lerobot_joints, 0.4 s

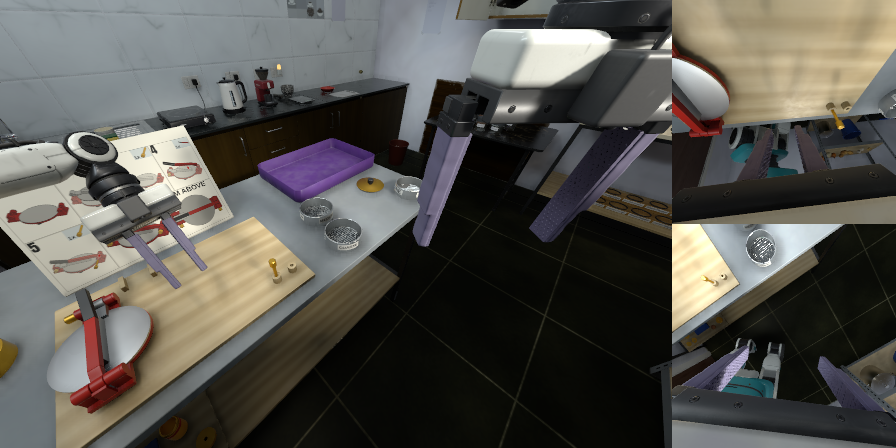R joints 143 44 -104 112 -47 98 -113, 328 -177 314, 0 0 -100, 0 -100 0, 128. L joints 102 52 -112 73 139 -96 65, 433 271 121, -41 -50 -76, 75 -66 3, 40. Torso joints 354. Base. Camera 154 -4 481, 75 -4 -66, -5 -100 0
{"right_j1.pos": 142.9, "right_j2.pos": 43.8, "right_j3.pos": -103.9, "right_j4.pos": 111.8, "right_j5.pos": -46.7, "right_j6.pos": 98.5, "right_j7.pos": -113.3, "right_grip.pos": 100, "left_j1.pos": 102.0, "left_j2.pos": 52.1, "left_j3.pos": -112.0, "left_j4.pos": 72.6, "left_j5.pos": 138.6, "left_j6.pos": -96.2, "left_j7.pos": 64.8, "left_grip.pos": 31, "t1.pos": 353.8, "forward.pos": 0.0, "left.pos": 0.0, "turn_left.pos": 0.0}

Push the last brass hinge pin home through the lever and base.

{"right_j1.pos": 142.9, "right_j2.pos": 43.7, "right_j3.pos": -103.9, "right_j4.pos": 111.7, "right_j5.pos": -46.6, "right_j6.pos": 98.5, "right_j7.pos": -113.4, "right_grip.pos": 100, "left_j1.pos": 89.3, "left_j2.pos": 36.8, "left_j3.pos": -104.5, "left_j4.pos": 49.0, "left_j5.pos": 151.7, "left_j6.pos": -103.1, "left_j7.pos": 65.3, "left_grip.pos": 31, "t1.pos": 353.5, "forward.pos": -0.1, "left.pos": 0.0, "turn_left.pos": 0.0}
